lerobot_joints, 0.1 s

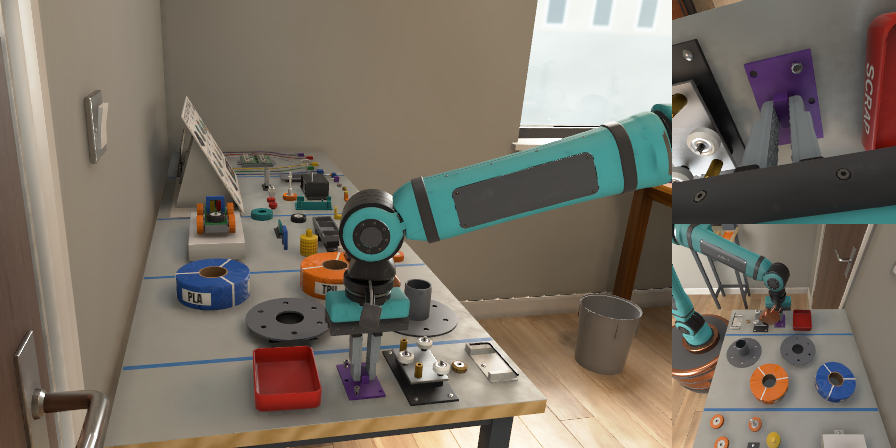R joints 10 5 104 0 70 74, 687 -108 19, 0 0 -100, 99 11 0, 11. Base. Camera 818 615 494, -11 -94 -32, -99 10 4
{"j1.pos": 9.8, "j2.pos": 5.4, "j3.pos": 104.3, "j4.pos": 0.0, "j5.pos": 70.3, "j6.pos": 73.7, "grip.pos": 10, "forward.pos": 0.0, "left.pos": 0.0, "turn_left.pos": 0.0}

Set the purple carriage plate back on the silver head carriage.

{"j1.pos": 9.8, "j2.pos": 5.4, "j3.pos": 104.1, "j4.pos": 0.0, "j5.pos": 70.5, "j6.pos": 73.7, "grip.pos": 0, "forward.pos": 0.0, "left.pos": 0.0, "turn_left.pos": 0.0}
